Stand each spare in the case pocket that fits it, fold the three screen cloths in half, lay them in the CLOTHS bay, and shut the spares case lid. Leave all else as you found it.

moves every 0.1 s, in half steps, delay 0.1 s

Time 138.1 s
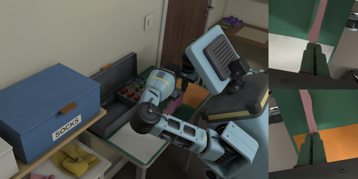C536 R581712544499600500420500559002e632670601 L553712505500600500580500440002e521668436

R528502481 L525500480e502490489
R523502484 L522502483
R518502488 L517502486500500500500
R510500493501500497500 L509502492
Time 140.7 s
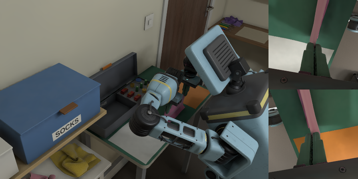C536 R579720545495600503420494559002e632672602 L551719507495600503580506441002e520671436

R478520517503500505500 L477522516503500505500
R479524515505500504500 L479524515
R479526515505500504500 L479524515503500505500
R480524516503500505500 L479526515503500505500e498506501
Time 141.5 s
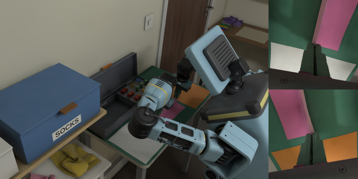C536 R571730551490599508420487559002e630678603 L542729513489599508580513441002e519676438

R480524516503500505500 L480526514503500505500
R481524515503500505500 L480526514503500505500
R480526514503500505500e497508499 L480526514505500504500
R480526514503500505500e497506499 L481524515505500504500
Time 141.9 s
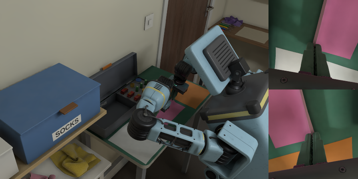C536 R567736555486599510421483558002e629681603 L538735516486599510579517441002e518679439

R482520512503500505500 L484520511502500503500
R488516511 L487516509
L492508506501500502500
R498504501 L498504501501500502500
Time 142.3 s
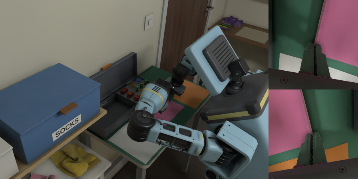C536 R564739557484598512421480558002e629682603 L535738518484598512579520442002e518681440

hold
L500500500
R502502499500500500510 L500502500500500500510
R500502500500500500505 L500500500500500500505
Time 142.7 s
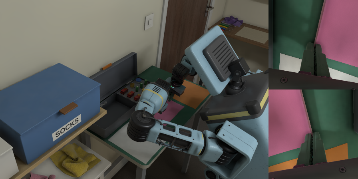C536 R564739557484598512421480558011e629682603 L535738518484598512579520442012e518681439

R498500501500500500505 L498498501499500498500
R497498502499500498500 L498498504499500498506
R497496502499500498507 L496498505499500498515
R495498503499500498500 L495498503499500498500
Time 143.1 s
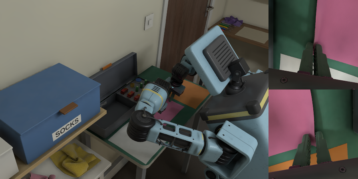C536 R563739557485598511421481558018e628682603 L535738519485598511579518442004e518681440

R495496503498500497506 L495498503499500498520
R495496503498500497500 L495496503498500497500
R493492505497500495504 L493492505497500495507
R490490507495500493500 L490490507495500493500
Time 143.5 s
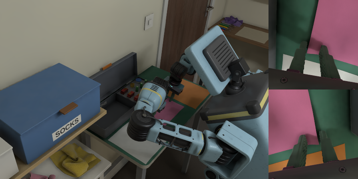C536 R562738558488599509420485559028e628682603 L534737519488599509579516441028e518681441

R490486507495500493505 L488486508495500493505
R492482506494500495500 L493484507495500493500e503488508
R493478505494500495504 L496478505495500493504
R498476501495500493500 L498474501494500495500
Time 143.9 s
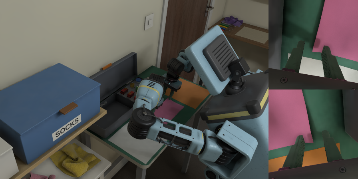C536 R560733559493600505420492559037e627681602 L532733521493600505580509441037e519679443

R502474499498500494500 L501472497495500496500
R502474499498500497500 L502474499498500497500
R502478499498500497500 L502480499498500497500
L502490499
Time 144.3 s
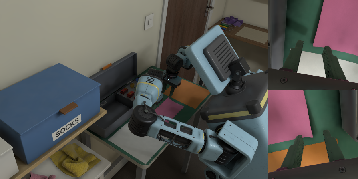C536 R561728559496600503420495559037e626679601 L532728520496600503580505440037e519677444

R500498500500500500503 L500496500500500500503
R502500499500500500500
hold
R500500500
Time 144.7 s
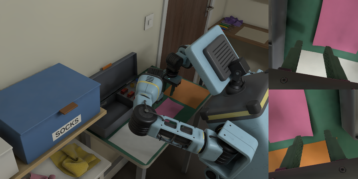C536 R561728559496600503420495559040e626679601 L532728520496600503580505440040e519677444

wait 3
B500500505
B500500519
R500500500 B500500537
B500500551
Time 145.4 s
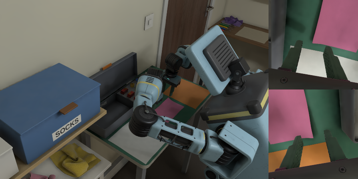C536 R557728556496600503417495556040e619679599 L530728516496600503582505443040e521677436

B500500555
B500500548
B500500534
B500500515
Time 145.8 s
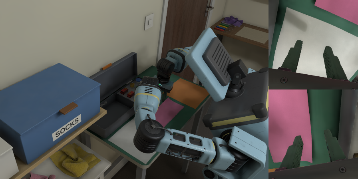C536 R545728539496600502410495542040e601679593 L524728496495600502590505457040e527677418

hold
hold
hold
hold
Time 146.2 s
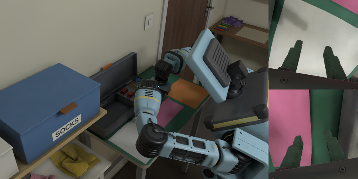C536 R544728539495600502409495542040e600679593 L524728495495600502590505458040e527677417

R501500478499506498500 L495500483499506498500
R505500455499512498500 L489498463498514496500
R506498432498516496500 L485498443498520494500
R508498421498520494500 L480500432498522494500
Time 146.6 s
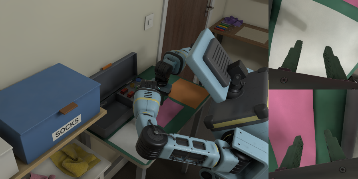C536 R545728530497600502413497549040e596679588 L522727488498600502586503450040e527678411

R503500416498520494500e459492445 L475502430496518495500
R495502415497518497500e461492443 L468506431497514497500
R480506422497512499500e460494437 L461510434499508498500
R467512427 L456514436e512510445
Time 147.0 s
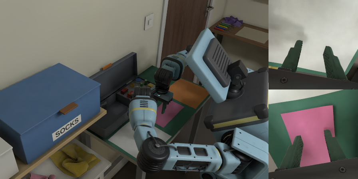C536 R545728514500600500419500559040e587677576 L517728475500600500581500441040e528681398

R459518433 L460518445e512508456
R461522443 L469520457
R476524464 L481524476
R489524485 L492524491
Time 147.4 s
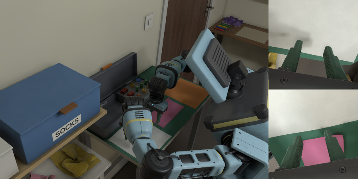C536 R537732501500600500420500560040e581680563 L509732464500600500580500441040e530684390

R497526497 L499526498
R499528498 L500526500
R500526500 L500524500
R500520500 L500518500
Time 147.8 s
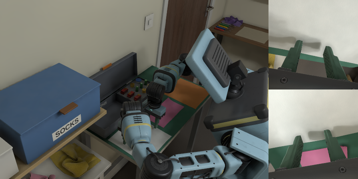C536 R536738500500600500420500560040e580683563 L508738464500600500580500441040e530686390

R501512502 L500510500
R500510500 L500508500
L500506500
R500504500 L500504500
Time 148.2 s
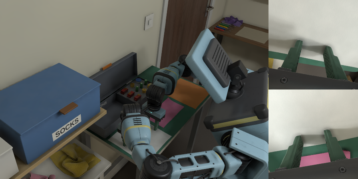C536 R536741500500600500420500560040e580684563 L508740464500600500581500441040e530687390

R500504500500500500497 L500504500
hold
hold
hold
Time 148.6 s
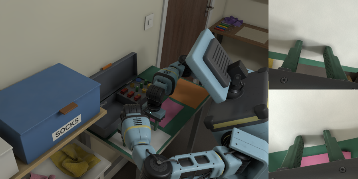C536 R536741500500600500420500560038e580684563 L508740464500600500581500441040e530687390

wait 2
R498504501500500500497 L500504500500500500495
R498504501500500500508
hold
R500504500
R500504500500500500494 L500504500499500498494
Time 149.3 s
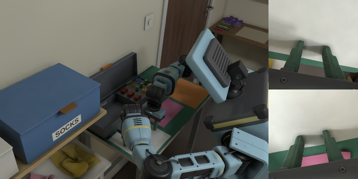C536 R536741500500600500420500560036e580684563 L508740464500600500581500441036e530687390

hold
hold
hold
R498504501500500500494 L500504500500500500494
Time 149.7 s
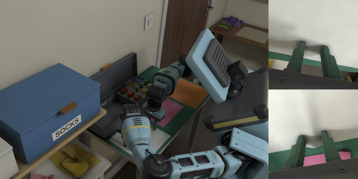C536 R536741500500600500420500560030e580684563 L508740464500600500581500441030e530687390

hold
R500504500
hold
R500504500500500500494 L500504500500500500494
hold
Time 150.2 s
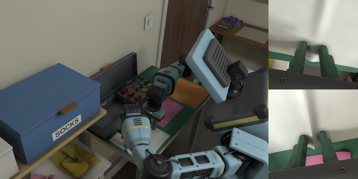C536 R536741500500600500420500560019e580684563 L508740464500600500581500441019e530687390

hold
hold
R498504501500500500494 L500504500499500498494
hold
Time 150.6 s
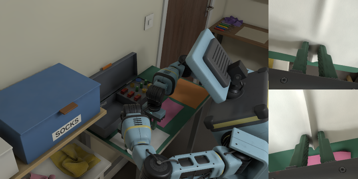C536 R536741500500600500420500560013e580684563 L508740464500600500581500441013e530687390

hold
hold
R500504500500500500496 L500504500500500500496
hold
hold
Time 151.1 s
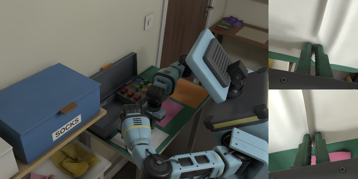C536 R536741500500600500420500560009e580684563 L508740464500600500581500441009e530687390

hold
R498504501500500500497 L499504498500500500497
hold
R499504503502500499504
L500504500
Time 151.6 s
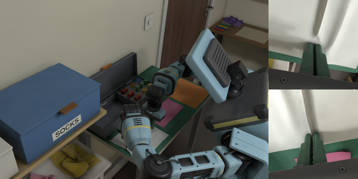C536 R536741500500600500420500560003e580684563 L508740464500600500581501441003e530687390

R498504501500500500497 L500504500499500498497
hold
hold
R501504502500500500504
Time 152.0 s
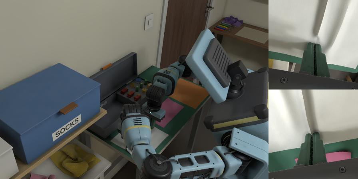C536 R536741500500600500420500560002e580684563 L508740464500600500581500441002e530687390

hold
L499504498500500500504
hold
hold
hold
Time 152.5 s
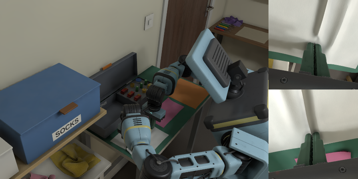C536 R536741500499600500420500560002e580684563 L508740464500600500581500441002e530687390

hold
R499494503 L499494498
R501482502 L501482497
R500468500 L502468499
R500460500e501474493 L502460499e503478501
R500456500e504470494 L500456500e501474502
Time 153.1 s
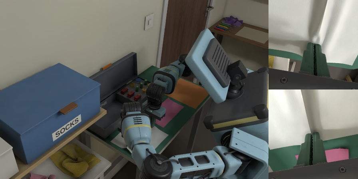C536 R536736500500600500420500560002e580681563 L509736464500600500581500441002e530685390

R502458499 L499458498
R504460498 L501460497
R504460498 L505460496
R509462496 L508462494
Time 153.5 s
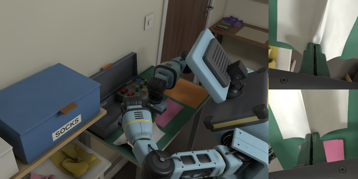C536 R536727500500600500420500560002e581676562 L509726463500600501581500441002e531681390

R515466494 L514466492
R518468490 L517468489
R521468487 L522470484
R526472485 L523472484
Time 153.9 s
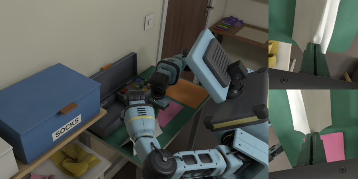C536 R540719497500600500420500560002e582672562 L513718461500600501581500441002e532678388

R528474484e505480496 L526472485
R528476484e507476495 L528474484
R528478484 L527480482
R528486484 L527486482e511492480
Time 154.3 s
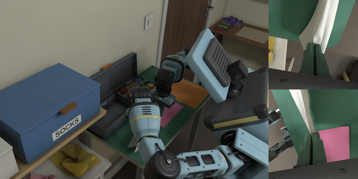C536 R546713494500600500420500560002e583668561 L519713457500600501580500441002e534676384

R528492484 L525490483e512488482
R528498484 L527496482
R528500484 L527502482
R529502481 L526504480
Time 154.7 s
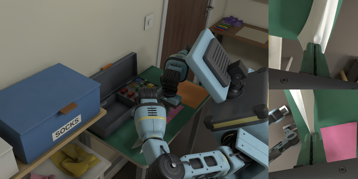C536 R551712491499600500420500560002e583667560 L524711454500600501581500441002e537675380

R529502481 L526502480
R524502485 L523502484
R518502490 L519502488
R509502496
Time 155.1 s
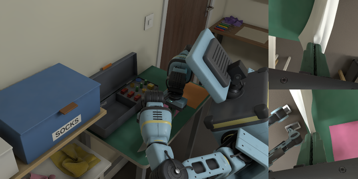C536 R557713487500600500420500560002e583666559 L530712451500600501580500441002e539676376

L501500497
hold
hold
hold
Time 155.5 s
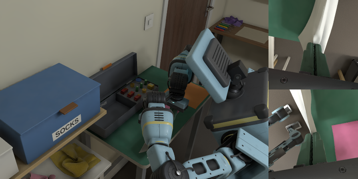C536 R557713486500600500420500560002e583666559 L530712450500600501580500441002e539676376

hold
hold
hold
hold
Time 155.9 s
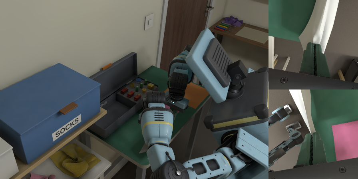C536 R557713486500600500420500560002e583666559 L530712450500600501580500441002e539676376

hold
hold
hold
hold
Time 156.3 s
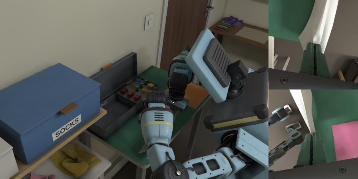C536 R557713486500600500420500560002e583666559 L530712450500600501580500441002e539676376

hold
hold
hold
R497504503498500496500 L496506502497500497500
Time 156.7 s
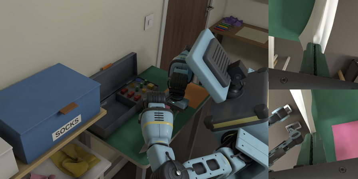C536 R557713486500600500420500560002e583666559 L530712450500600501580500441002e539676376

R493510505497500493500 L493512505493500494500
R491516508493500490500 L490516507492500491500
R489518511493500488500 L488518507492500491500
R486518513493500488500 L487518510492500491500
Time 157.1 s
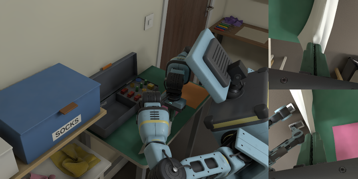C536 R555716488508600495420509559002e582671561 L528716452507600495580491441002e536677380

R486516513493500490500 L485516511492500491500
R484514513494500492500 L483514511494500492500
R482512514495500493500 L481512512495500493500
R480510515 L479510513
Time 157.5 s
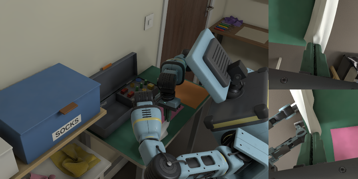C536 R552719490513599491421516559002e581675563 L525718454513599491580484442002e533678385

R477510518 L477508516
R476508519503500503500e502498504 L475508517502500504500e494496518
R474508520504500505500e503494501 L474508520504502505500e496498510
R474508520505500507500 L475508517505502507500e497500508
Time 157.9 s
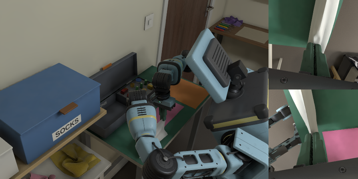C536 R546721495511599492421514559002e582676563 L519720459512599492579486441002e532678389

R476512519505500507500 L475512517505500507500
R477516516505500507500 L477516516503500507500
R480518515505500507500 L478520516503500507500
R484516513504500505500 L483518511505500507500
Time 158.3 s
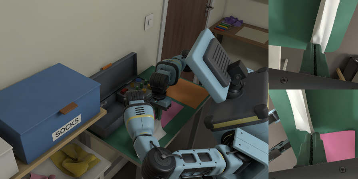C536 R541724498506600495420508560002e582677564 L514724462507600495580491441002e531679391

R487514510504500505500 L487514510504500505500
R492508506 L492508506502500504500
hold
hold
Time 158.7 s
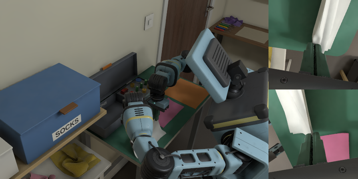C536 R540726499505600497420506560002e581677564 L513725463505600496580494441002e530680392

hold
R497506503501500502500 L496506502502500504500
R492512508503500503500 L492512506504500505500
R487520510505500507500 L487518510505500507500
R483522511506500508500 L481522512506500508500
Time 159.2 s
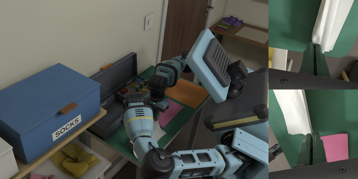C536 R539727500503600498420504560002e581678564 L512727464503600498580497440002e530682391

R482524514506500508500 L481524512506500508500
R482524514506500508500 L481524512506500508500
R482524514508500509500 L481524512506500508500
R482522514508500509500 L482522514508500509500
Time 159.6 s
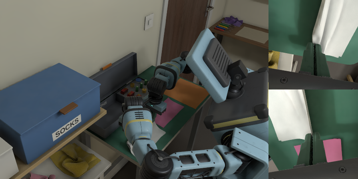C536 R534733503496600503420494560002e581680565 L507733467496600503580505440002e530684392

R482522514506500508500 L482522514508500509500e500506496
R482522514506500508500e500498500 L483522511506500508500e500502500
R486520513505500507500 L485518511506500508500
R488512507505500507500 L489514509505500507500
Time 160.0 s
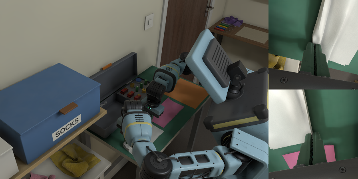C536 R531737506490599507420488559002e581680565 L504737470491599507580512441002e530685391

R495510504 L495510504
hold
hold
R500500500
